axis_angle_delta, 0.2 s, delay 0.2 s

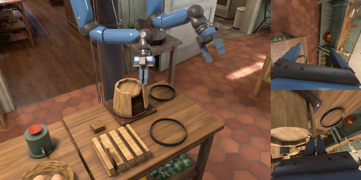R 474 -18 168, 58 -29 -76, 58 80 14, 12. L 558 302 282, 70 12 -71, 72 -5 70, 94. Base. Camera 1266 -387 743, -76 31 -58, 39 92 -1

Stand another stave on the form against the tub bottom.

right position: 0.0 -0.2 0.0; gripper: 0.0
left position: 0.0 0.0 0.0
base: 0.0 0.0 0.0
